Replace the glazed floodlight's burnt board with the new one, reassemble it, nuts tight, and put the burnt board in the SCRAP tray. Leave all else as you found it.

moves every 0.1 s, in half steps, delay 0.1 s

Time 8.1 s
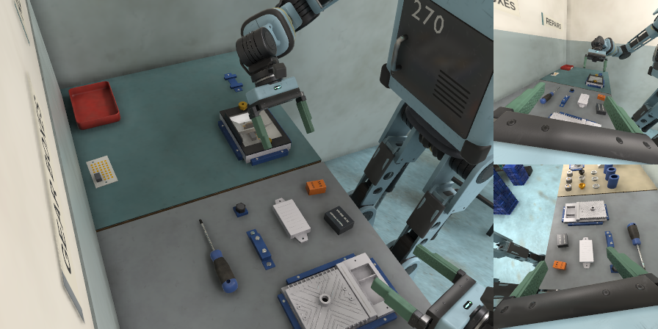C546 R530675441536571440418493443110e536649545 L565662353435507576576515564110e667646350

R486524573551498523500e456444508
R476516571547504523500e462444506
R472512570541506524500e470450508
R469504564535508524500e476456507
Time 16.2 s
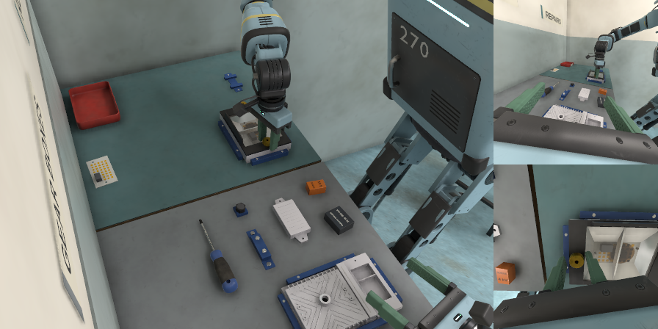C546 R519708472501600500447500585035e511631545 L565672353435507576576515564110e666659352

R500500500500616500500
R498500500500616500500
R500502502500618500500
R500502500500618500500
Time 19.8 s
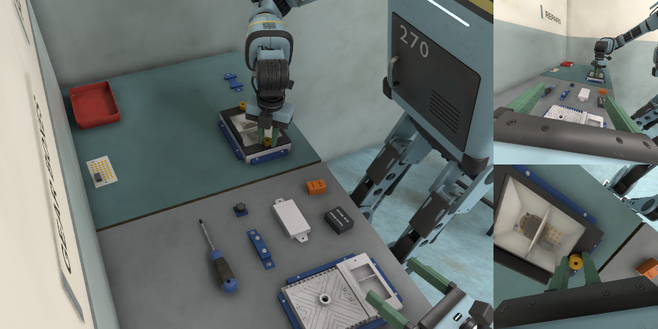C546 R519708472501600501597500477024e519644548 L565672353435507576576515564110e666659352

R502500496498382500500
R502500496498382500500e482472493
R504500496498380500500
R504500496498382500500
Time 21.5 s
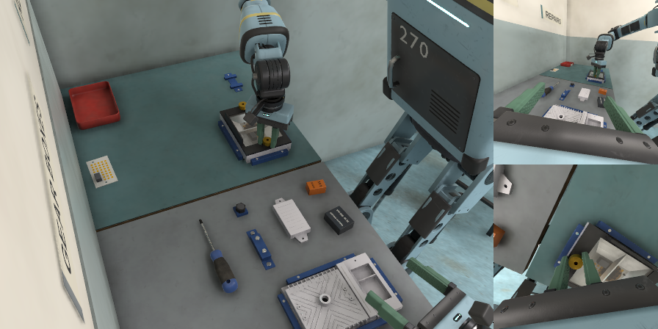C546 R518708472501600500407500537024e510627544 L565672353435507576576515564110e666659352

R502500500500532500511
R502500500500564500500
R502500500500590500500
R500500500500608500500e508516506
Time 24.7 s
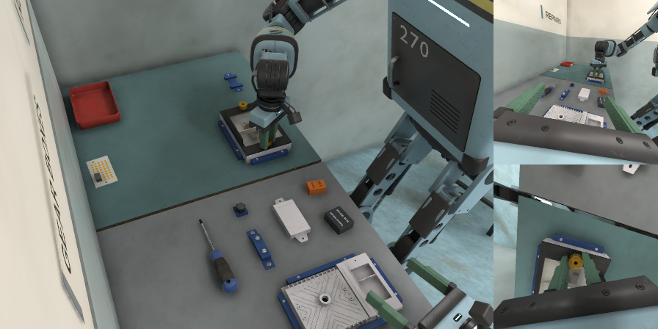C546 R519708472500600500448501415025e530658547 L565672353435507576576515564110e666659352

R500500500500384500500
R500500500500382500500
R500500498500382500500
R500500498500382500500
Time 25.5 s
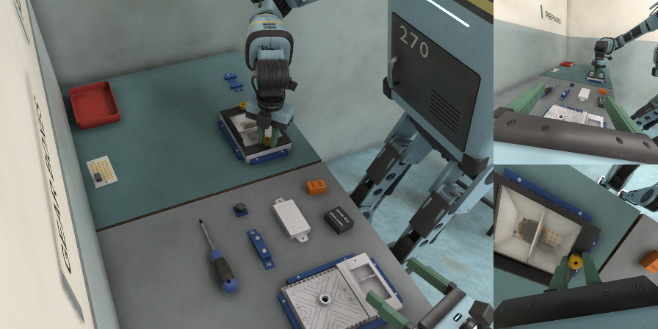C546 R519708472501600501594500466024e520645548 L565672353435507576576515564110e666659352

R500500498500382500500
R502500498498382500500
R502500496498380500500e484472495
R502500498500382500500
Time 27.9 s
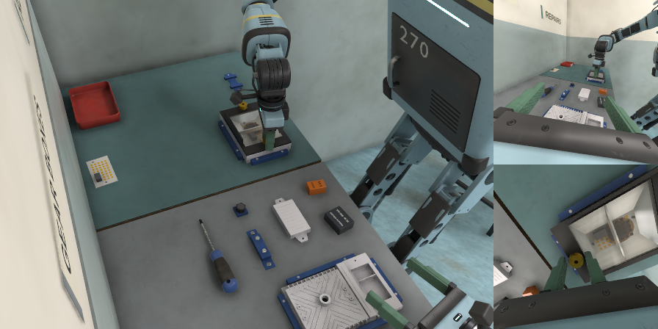C546 R519707472500600500496500600034e512633546 L565672353435507576576515564110e666659352

R500500500500612500500e510518505
R500500500500612500500
R498500500500612500500
R500502500500612498500
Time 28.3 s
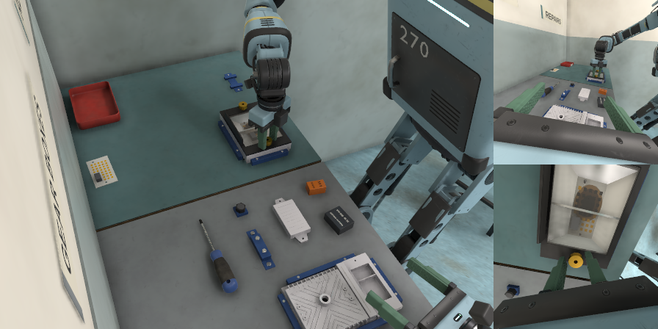C546 R519707472500600500573500568034e515637547 L565672353435507576576515564110e666659352

R500500500500612500500e512520503
R500500500500614500500
R500500500500612500500
R500502500500610500500
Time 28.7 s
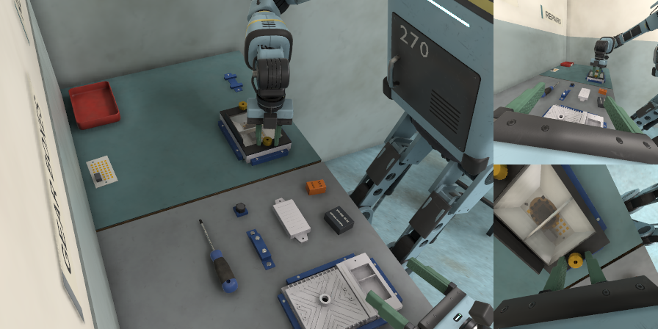C546 R519707472501600500599500489034e518642548 L565672353435507576576515564110e666659352

R500500500500612500500e514522501
R500500500500612500500
R500500500500612500500
R500500500500612498500
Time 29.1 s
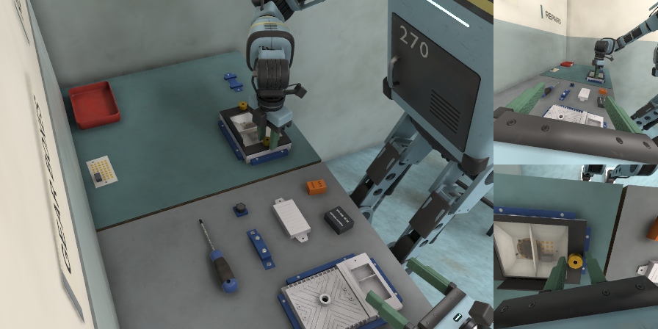C546 R519707472500600500557500418034e521648548 L565672353435507576576515564110e666659352

R500500500500612500500e518524499
R500502500500612500500
R500500500500612500500
R500500500500612500500
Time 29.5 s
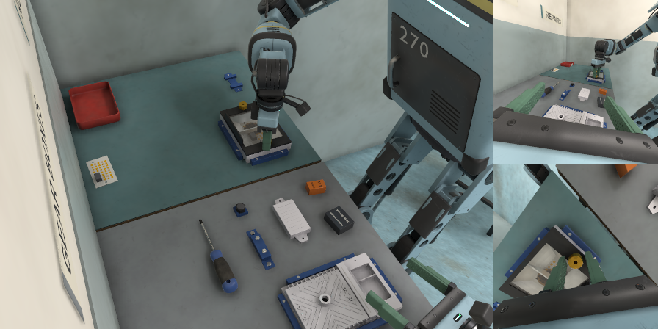C546 R519708472501600500475500403034e526654548 L565672353435507576576515564110e666659352

R500500500500610500500e524528495
R500502500500604500500
R500500500500564500500
R502500500500522500500
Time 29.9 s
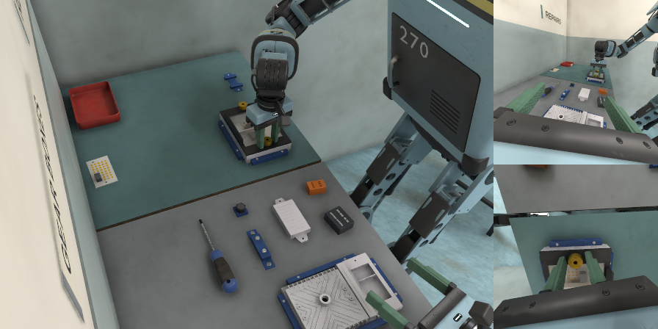C546 R519708472501600500414501449034e532660547 L565672353435507576576515564110e666659352

R500500500
hold
R500500500500494500465
R500500500500470500500
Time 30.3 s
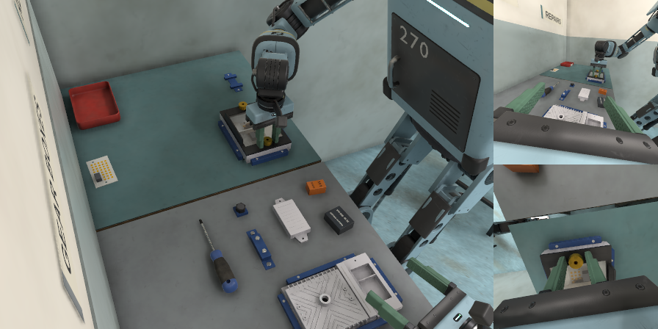C546 R519708472501600500412501452034e533661547 L565672353435507576576515564110e666659352

R500500500500442500500
R500500500500414500500e474470507
R500500500500394500500
R500500500500386500500
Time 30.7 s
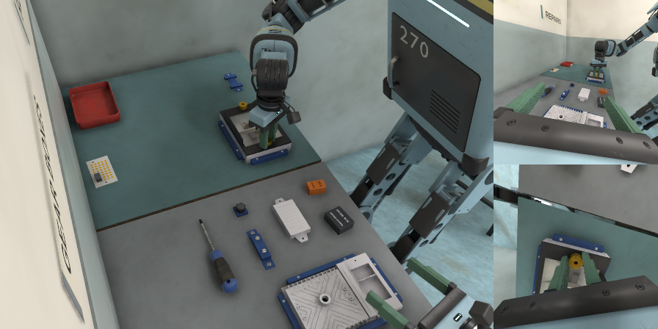C546 R519708472501600500448501415025e529658548 L565672353435507576576515564110e666659352

R500500500500386500500
R500500500500386502500
R500500500500386500500e476468501
R500500498500384500500
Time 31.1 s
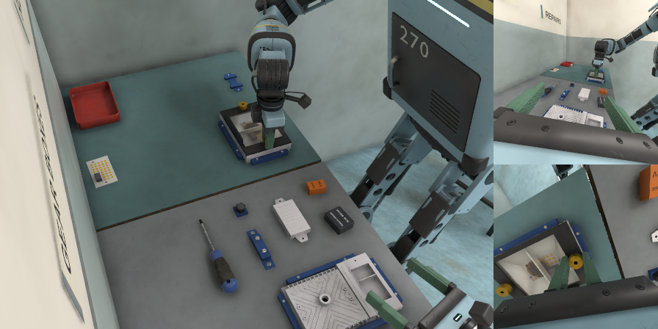C546 R519708472500600500532500405025e524651548 L565672353435507576576515564110e666659352

R500500498500386500500
R500500498500386500500
R500500498498386500500
R500500498498384500500
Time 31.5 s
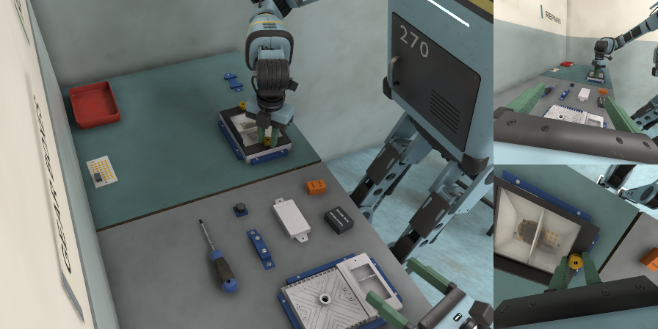C546 R519707472501600501593500464025e520645548 L565672353435507576576515564110e666659352

R500500498500384500500e482472497
R502500498500384500500
R502500498498386500500
R502500498500384500500
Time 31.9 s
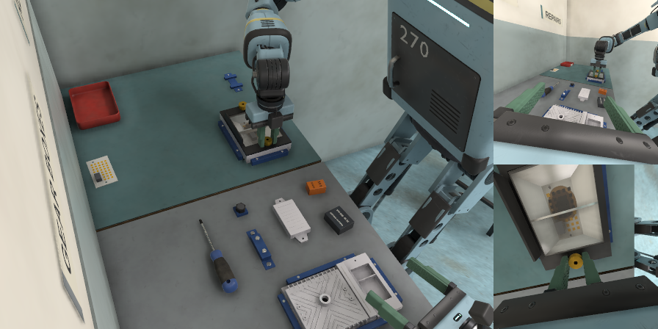C546 R519707472501600500587499549025e516639548 L565672353435507576576515564110e666659352

R502500498500386500500
R502500498498384500500e486474495
R502500498498384500500
R502500498500386500500
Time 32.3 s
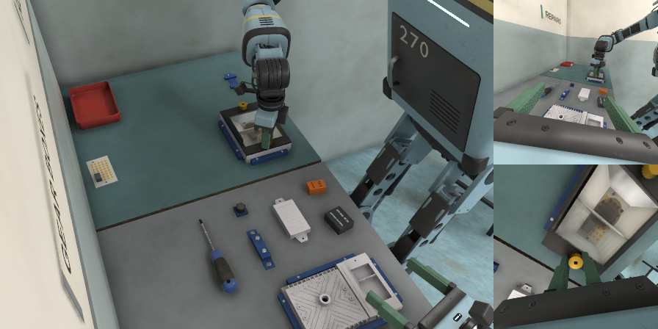C546 R519707472501600501518499598025e513634546 L565672353435507576576515564110e666659352

R502500498500384500500
R502500498498384500500
R502500498498386500500
R502500498500384500500e487474491
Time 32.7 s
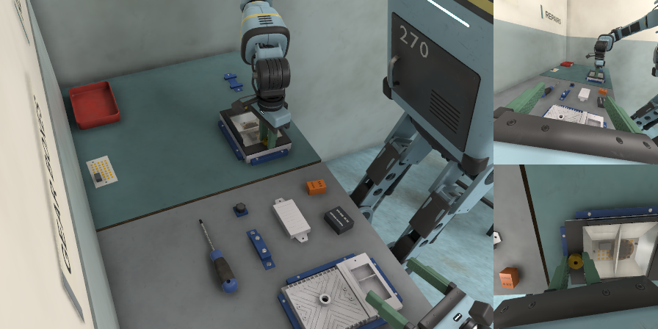C546 R519707472500600501436500577025e511630545 L565672353435507576576515564110e666659352

R502500498500394500500
R502500498498434500500
R502500498498476500500
hold
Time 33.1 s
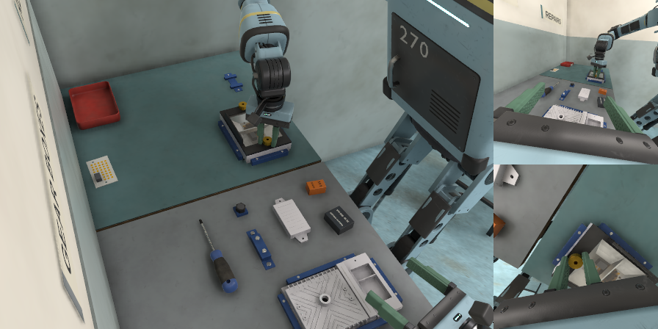C546 R519707472500600500403500525025e509626543 L565672353435507576576515564110e666659352

hold
R500500500500500500500
hold
hold
hold
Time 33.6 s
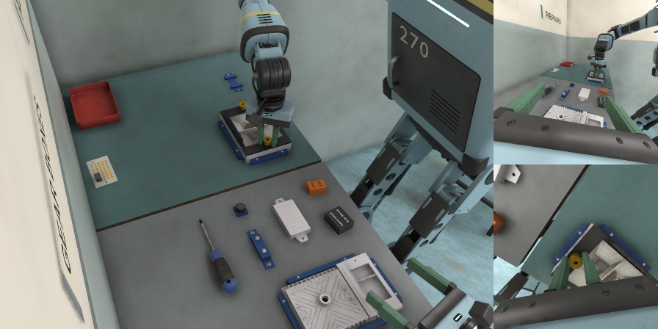C546 R519707472500600500403500524025e509626543 L565672353435507576576515564110e666659352

R502500500500530500510
R502500498500562500500
R500500500500588500500
R498500500500604500500
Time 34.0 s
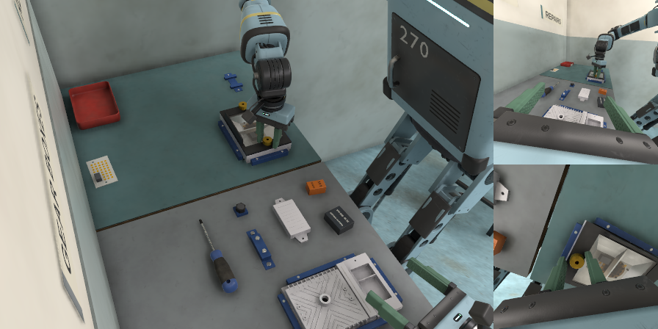C546 R519707471500600500415500553035e510627544 L565672353435507576576515564110e666659352

R500500500500612500500
R500500500500614500500e508518508
R500500500500614500500
R500500500500614500500
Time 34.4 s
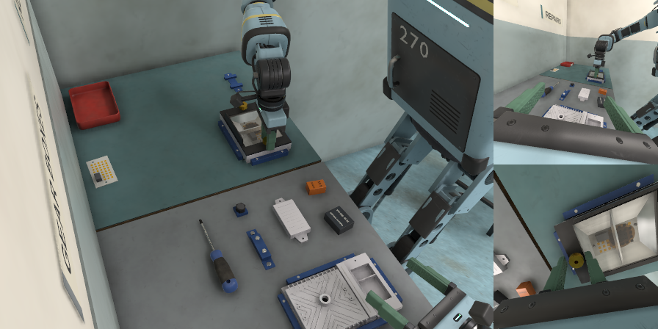C546 R519707472500600500484500599035e512632545 L565672353435507576576515564110e666659352

R500500500500614500500
R500500500500614500500
R500502500500614500500e510518505
R500502500500612500500
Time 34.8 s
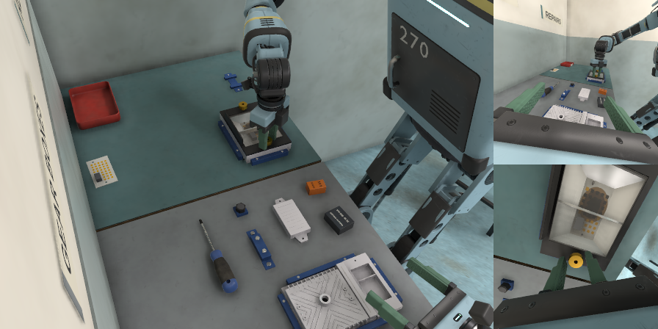C546 R519707472500600500565500576035e514637547 L565672353435507576576515564110e666659352

R500500500500614500500
R500500500500614498500
R500500500500612498500
R500500500500614500500e512520503
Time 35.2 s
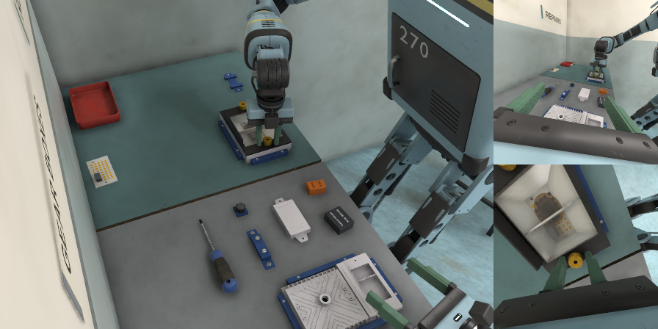C546 R519707472501600500600499500035e517642548 L565672353435507576576515564110e666659352

R500500500500614500500
R500500500500614500500
R500500502500614500500
R500500500500612500500
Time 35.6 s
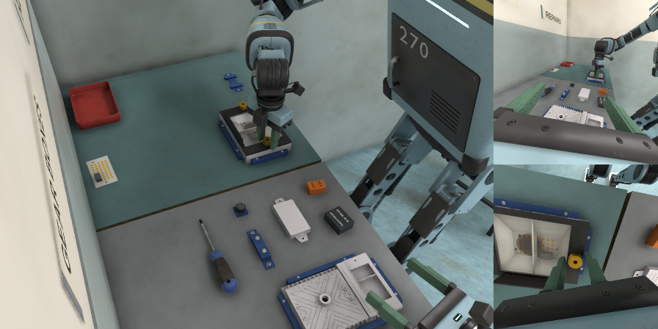C546 R519707472501600500564500423035e521647548 L565672353435507576576515564110e666659352

R500502500500612500500e518522497
R500502500500614500500
R500500500500614500500
R502500500500612498500
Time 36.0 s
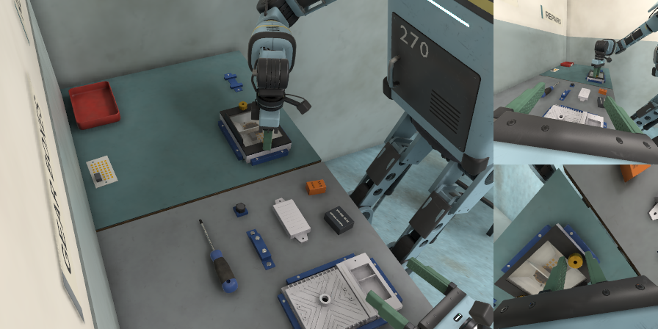C546 R519707472500600500483500401035e525653548 L565672353435507576576515564110e666659352

R500500500500612500500e524528495
R498500502500606500500
R500500500500564500500
R500500500500522500500
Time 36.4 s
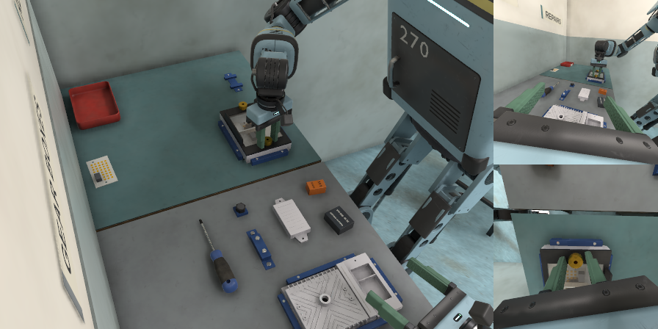C546 R519707472501600500418501443035e531659548 L565672353435507576576515564110e666659352

hold
hold
R500500500500470500465
R500500500500438500500
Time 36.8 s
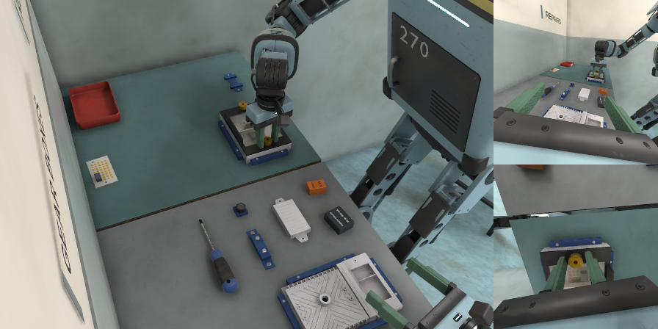C546 R519707472501600500417501444035e532660547 L565672353435507576576515564110e666659352

R500500500500412502500
R500500500500396502500e470468506
R500500500500388500500
R500500500500386500500
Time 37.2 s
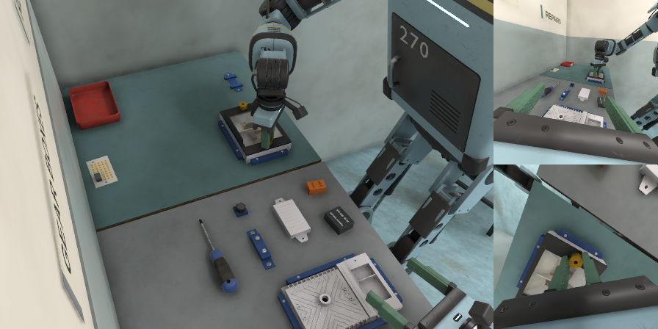C546 R519707472500600500473500404024e527655548 L565672353435507576576515564110e666659352

R500500500500384500500
R500500500500386500500
R500500500500388502500e480470499
R500500500500386500500
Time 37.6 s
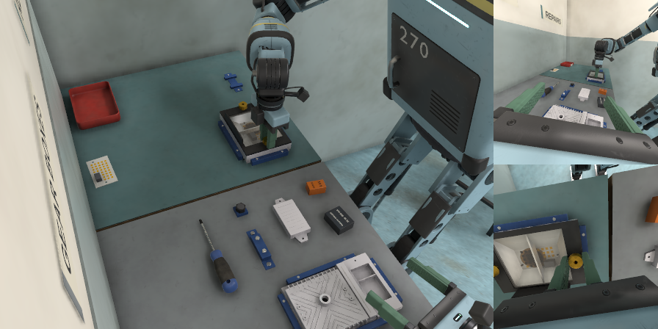C546 R519707472501600500557500418024e522649549 L565672353435507576576515564110e666659352

R500500500500384500500
R500500500500386502500
R500498498500386500500
R500498498500384500500e482472497
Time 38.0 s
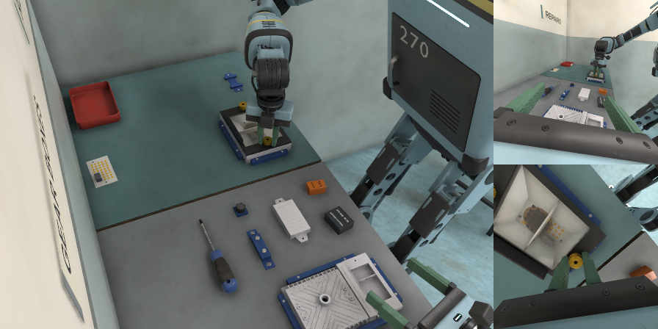C546 R519707472501600500600499491024e518643548 L565672353435507576576515564110e666659352

R500498498498386502500
R502498498498386500500
R502498498500384500500
R502498498500384502500
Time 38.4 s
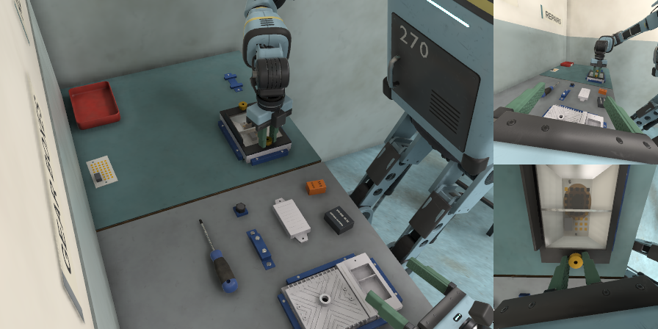C546 R519707472501600501571499570024e515638547 L565672353435507576576515564110e666659352

R502498498498386500500e486474495
R502498498498386500500
R502498498498386500500
R502498498498384500500
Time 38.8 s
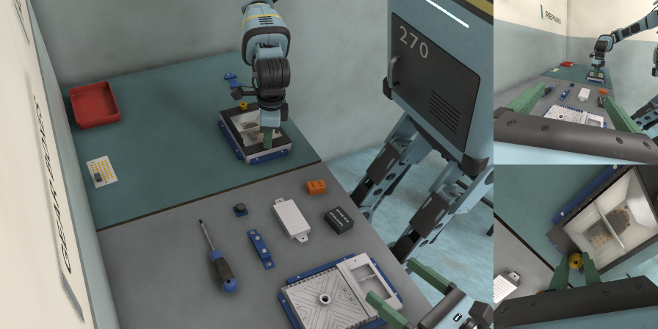C546 R519707472500600501491499600024e512633546 L565672353435507576576515564110e666659352

R502498498498386500500
R500498498500386500500
R500498498500386500500e489474491
R502498498500394500500
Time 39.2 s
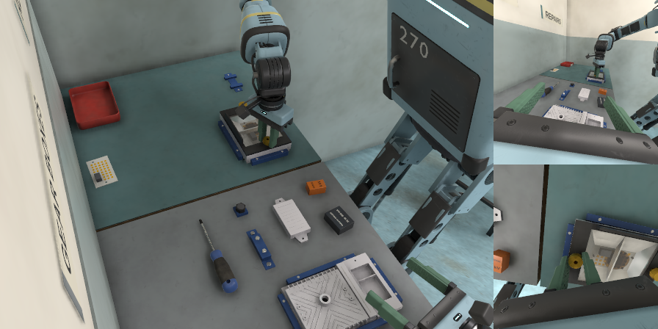C546 R519707472500600501418500557024e510629544 L565672353435507576576515564110e666659352

R502498500498436500500
R502500500498478500500
hold
R500500498500500498500
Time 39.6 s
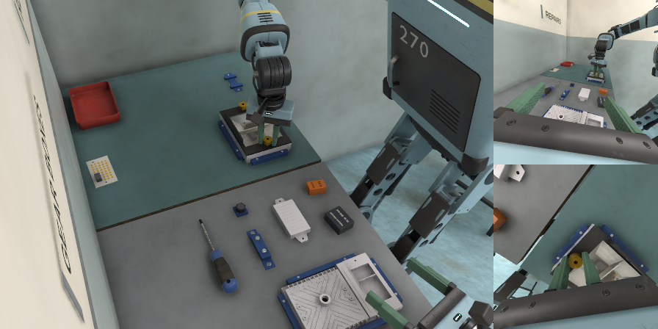C546 R519707472500600500402500520024e509625544 L565672353435507576576515564110e666659352

hold
hold
R500484502500502500500
R500470508500506500500
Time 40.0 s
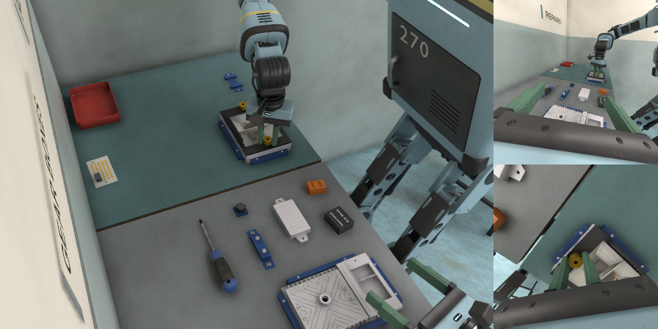C546 R519706472501600500402501520024e509625544 L565672353435507576576515564110e666659352

R496470528500516500500
R493480550500524500500
R490486565500530500500
R490492571502532500500
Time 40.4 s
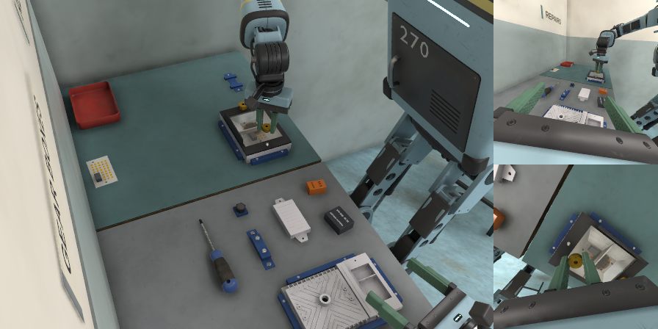C546 R518701479501600500406501533024e511622551 L565672353435507576576515564110e666659352

R490496571502534500500
R488498573500536500500
R488502573500536500500
R490504573500534500500
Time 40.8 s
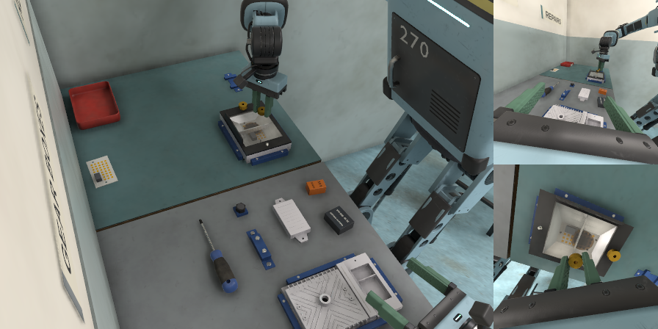C546 R515700495501600500418500557024e517619566 L565672353435507576576515564110e666659352

R488508573502534500500
R488510573502534500500
R488512573500534500500
R490516573500534500500
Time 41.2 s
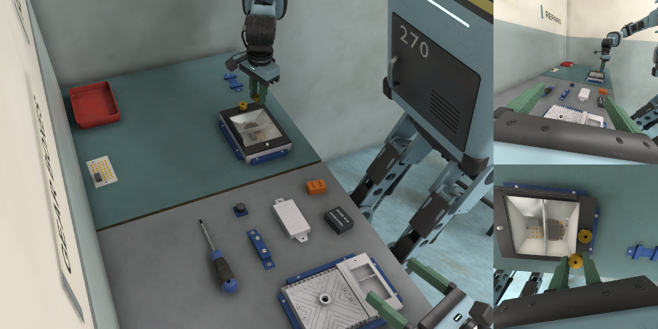C546 R512702511501600500435500576024e527616579 L565672353435507576576515564110e666659352

R490520569500534500500
R489524563500530500500
R491530555500526500500
R494536544500522500500
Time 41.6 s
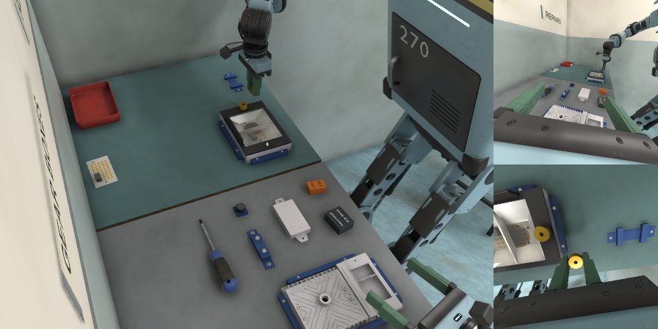C546 R510706526501600500456500590024e535613587 L565672353435507576576515564110e666659352

R496540528500514500500
R499540516502506500500
R498532504
R500522500
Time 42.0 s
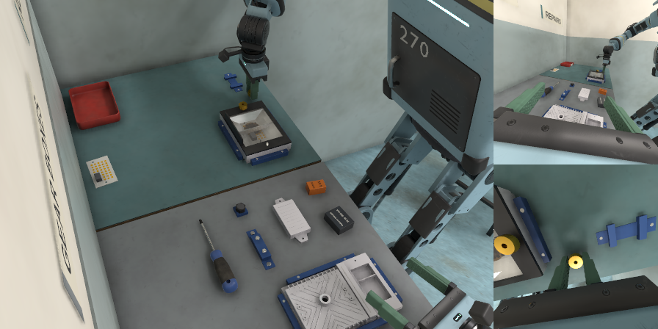C546 R509715532501600501464500593024e536614587 L565672353435507576576515564110e666659352

hold
hold
R500502500498500500519
hold
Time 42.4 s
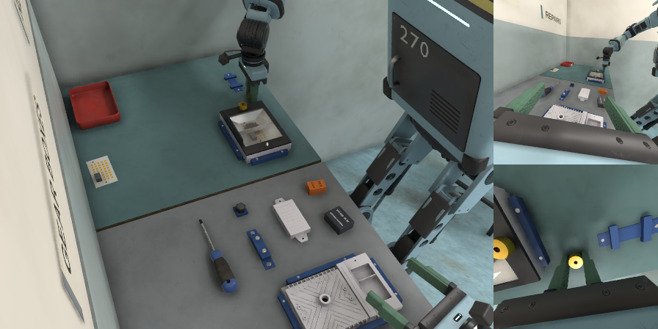C546 R509717532501600501464500593024e535615587 L565672353435507576576515564110e666659352

hold
hold
R500500500500508500500
R500496500500544500500e496494498
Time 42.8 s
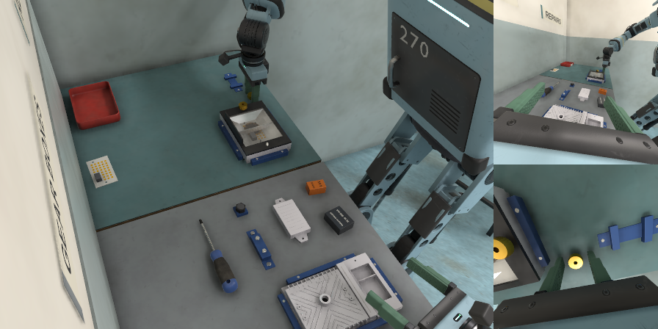C546 R509717532501600500465500594043e535615587 L565672353435507576576515564110e666659352

R500492500500584500500
R500486498500602500500
R502484500500602500500
R500482500500604500500
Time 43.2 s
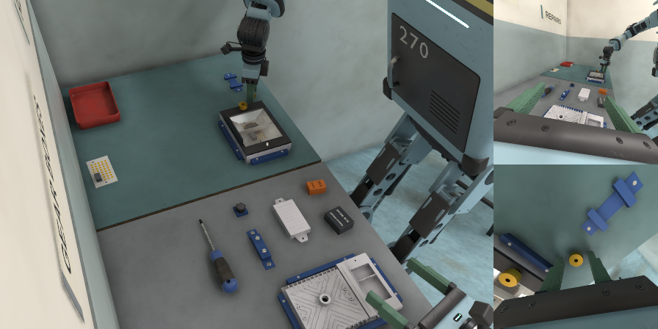C546 R509715531500600500526500596043e536614587 L565672353435507576576515564110e666659352

R498480496500604498500
R497480490500604498500
R495480486500604500500
R493478480502604500500
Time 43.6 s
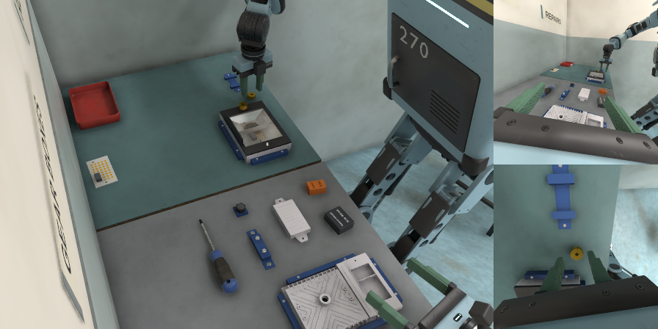C546 R508711530501600500587500549043e537613588 L565672353435507576576515564110e666659352

R493478474500602498500
R492478470500602500500e483500487
R492478468500604500500
R490478466500604500500
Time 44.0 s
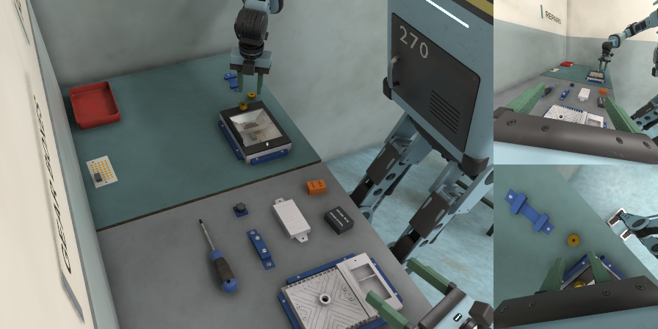C546 R507705524500600500596500473043e535614586 L565672353435507576576515564110e666659352

R490482466500604498500
R490484468500602500500
R490484470500604500500
R493484474500604500500e485502485
